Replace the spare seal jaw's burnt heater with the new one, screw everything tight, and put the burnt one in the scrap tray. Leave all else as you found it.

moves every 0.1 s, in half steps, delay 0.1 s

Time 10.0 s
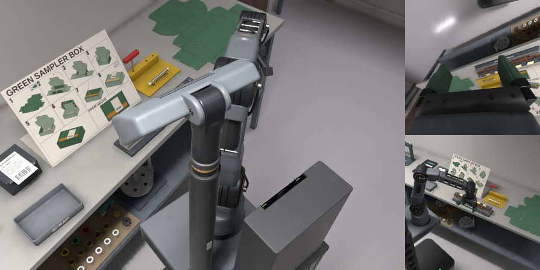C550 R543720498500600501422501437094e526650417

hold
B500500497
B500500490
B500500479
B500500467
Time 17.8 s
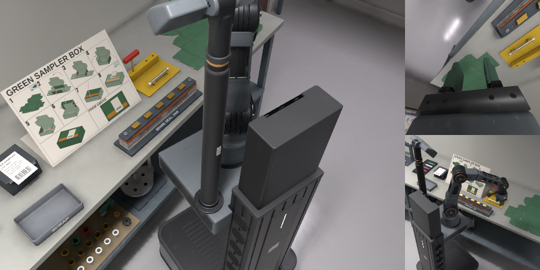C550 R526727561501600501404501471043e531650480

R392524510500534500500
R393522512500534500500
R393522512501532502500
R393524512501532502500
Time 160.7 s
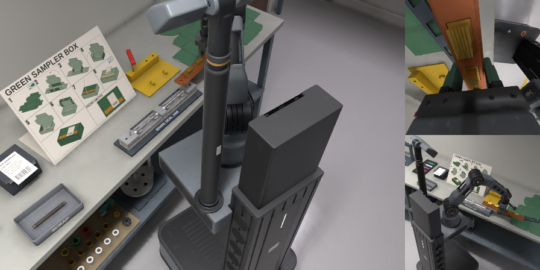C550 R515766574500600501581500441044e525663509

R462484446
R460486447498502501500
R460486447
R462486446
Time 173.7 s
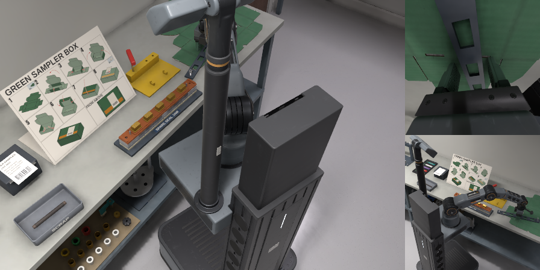C550 R515789614500600501592500461058e523703538

R500502500500500500460
R500502500500500500460
R500502500500500500460
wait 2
R500502500500500500460
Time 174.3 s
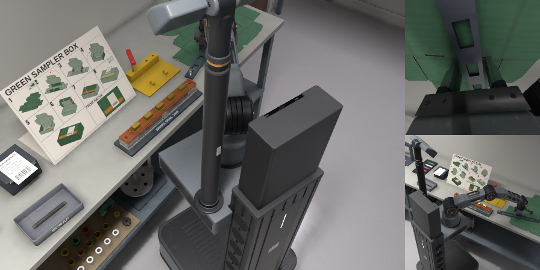C550 R515789614500600501592500461047e523703538

R502502499498500501460
R502502499498498501490
R502502499498498501490
R500502500500500500490
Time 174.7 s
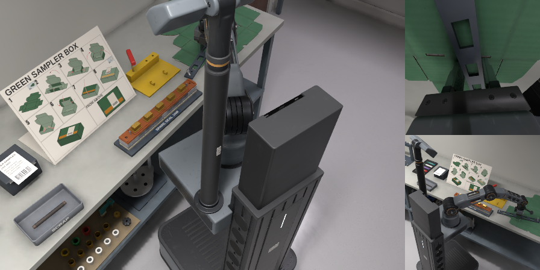C550 R515789614500600501592500461038e523703538

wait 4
R500498500
R500494500
R500488500
R500480500
R500470500
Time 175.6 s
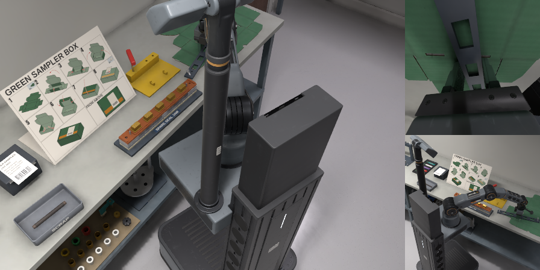C550 R515789614500600500592500461038e523703537

R500468500
R500466500
R500472500
R500480500
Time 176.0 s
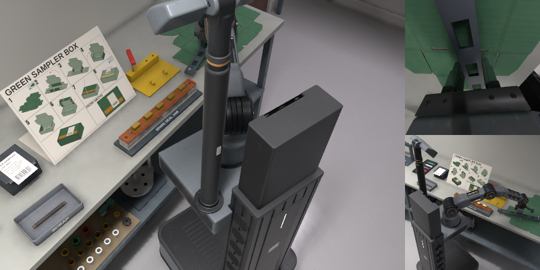C550 R515783614500600501592500461038e523700536

R500488500
hold
hold
R500494500
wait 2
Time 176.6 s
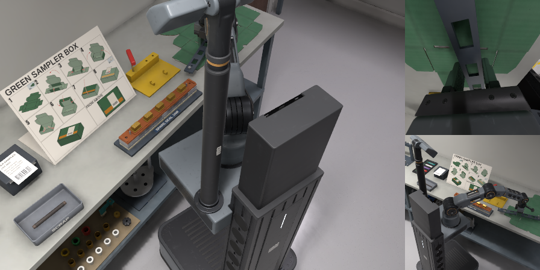C550 R515781614500600501592500461038e523699536

hold
R499488498
R496482495
R487476484500502500500
R475474469
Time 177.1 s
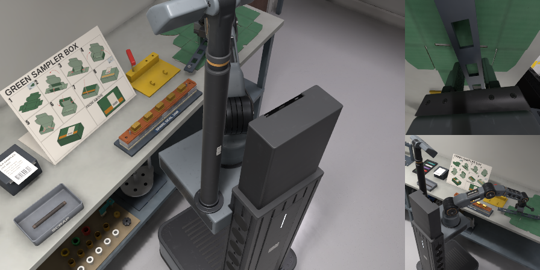C550 R514779614500600501592500461038e523698536

R463472454500504500500
R456472442500504500500
R452474433498506501500
R452476426498506501500
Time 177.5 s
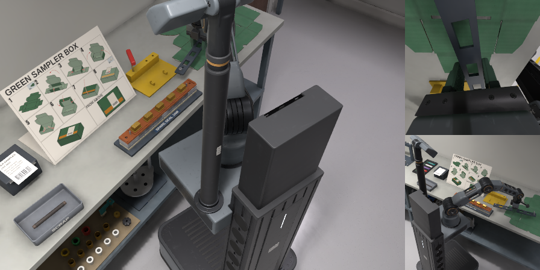C550 R506775603500600501591500458038e520687530

R453478424498506501500
R455478423498504501500
R457478422498504501500
R458480420499506498500
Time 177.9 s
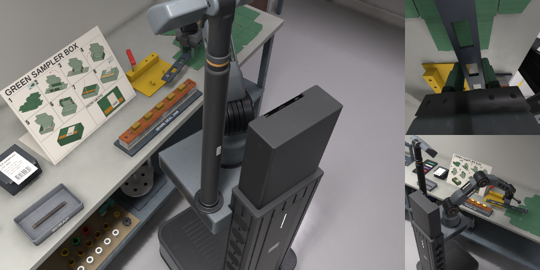C550 R497771589500600501589501454038e516675520

R460482419499506498500
R462482418498506501500
R463482418498506501500
R464484420498506501500
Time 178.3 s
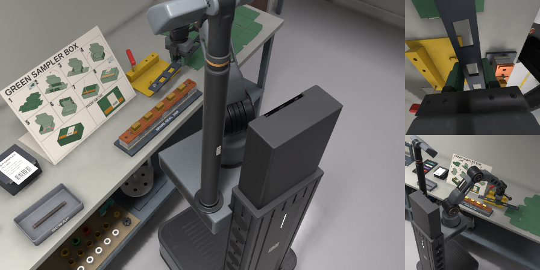C550 R487768570500600501586500449038e513666509

R465486417498504501500
R469484415500504500500
R471484415500506500500
R474486416498506501500
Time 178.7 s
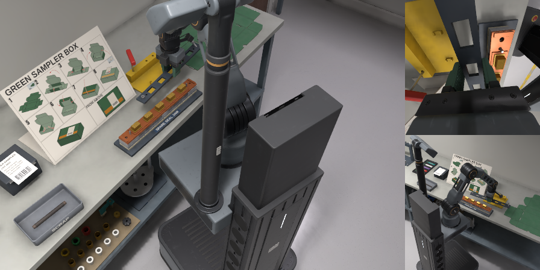C550 R480766554500600501584500446038e512659498

R475488415498506501500
R477490413498506501500
R479492414500504500500
R483494419500504500500
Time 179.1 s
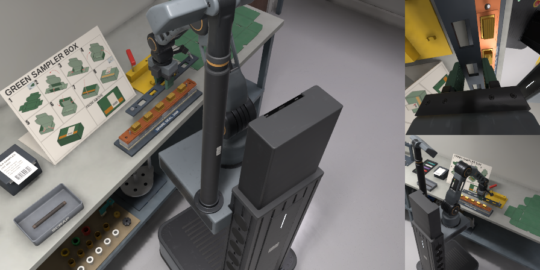C550 R475764535500600501581500441038e512654488

R488496432498504501500
R491498445498504501500
R493502460
R495508472
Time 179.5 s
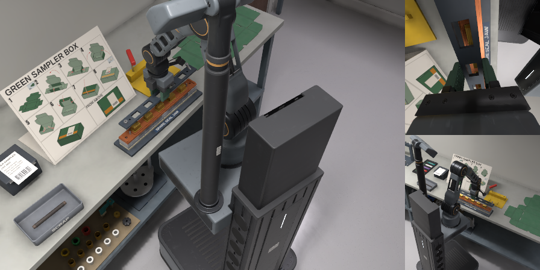C550 R472764519500600501579501438038e514652480

R499512486
R502516493
R501512497500502500500
R500506500
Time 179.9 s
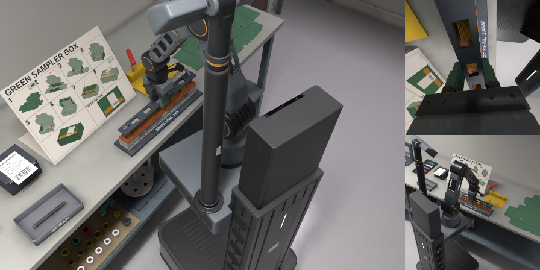C550 R471768516500600500579500438038e512652480

R499500503500500500500
hold
R500496500
hold
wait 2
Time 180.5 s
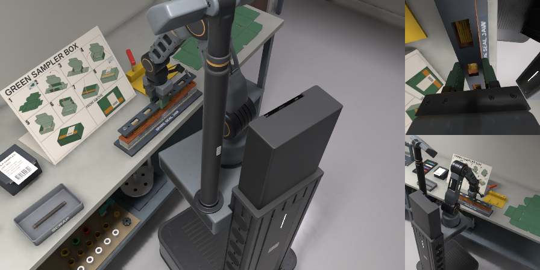C550 R471769516500600500578500438038e511653481

R500500500
R500506500
R500508500
R500508500
R500508500
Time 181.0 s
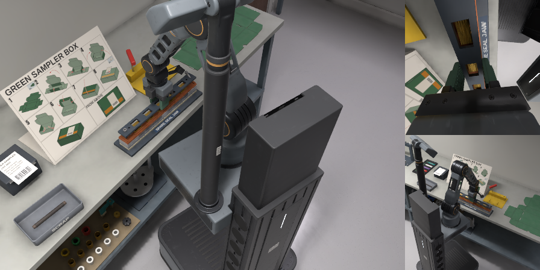C550 R471771516500600500578500438038e510653482

R500508500
R500504500
hold
hold
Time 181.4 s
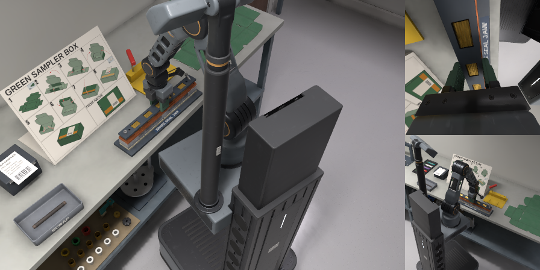C550 R471773516500600500579500438038e508654483

hold
R500498500
R500504500
R502508499
R500510500
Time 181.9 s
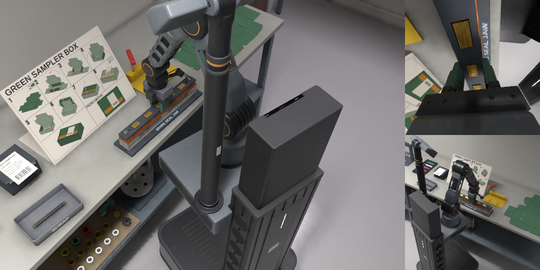C550 R471774516500600500579500438038e508655484

R500508500
R501504502
hold
hold
R500496500
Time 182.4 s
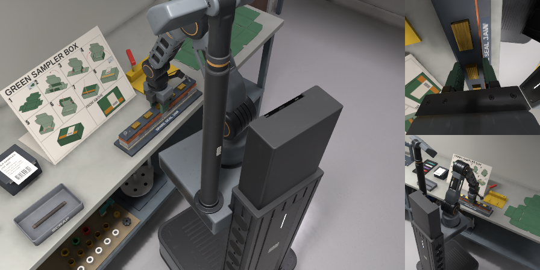C550 R471775516500600500579500438038e507655485

hold
hold
hold
R500500500500500500518
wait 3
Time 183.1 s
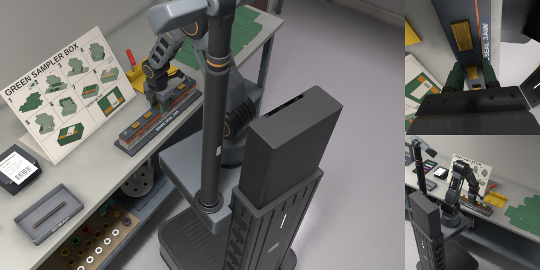C550 R471775516500600500579500438038e507655485

hold
hold
R500498500
R500492500
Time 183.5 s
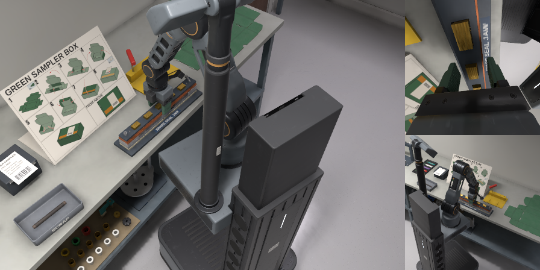C550 R471776516500600500578500438056e507655485

R501482502500500500486
R501468502500504500500
R498460507500514500500
R492460524500534500500
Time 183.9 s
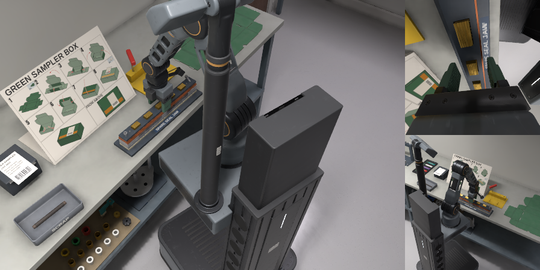C550 R471773516500600500578500438056e509654483

R485462549499554498500
R476460570499574498500
R468460583500588500500
R460462591502594499500
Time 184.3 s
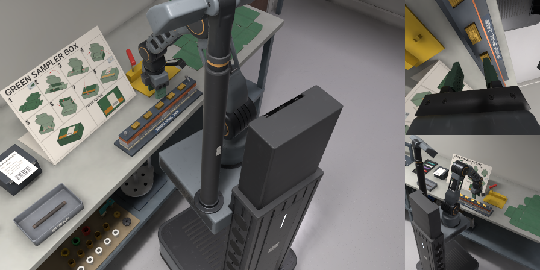C550 R468763526500600500549500413042e511653483

R456466590502594499500
R451468588502594499500
R448470587500594500500
R444474588500594500500
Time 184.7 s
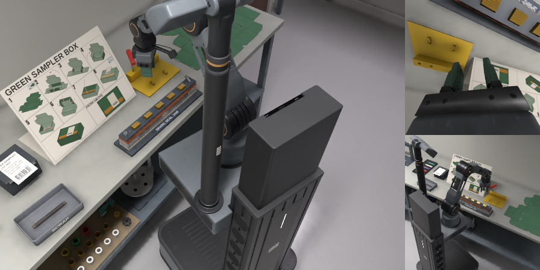C550 R459755545501600500481500402042e506658492

R443478585503592501500
R445484573503582501500
R452492558502570499500
R463500542502552499500
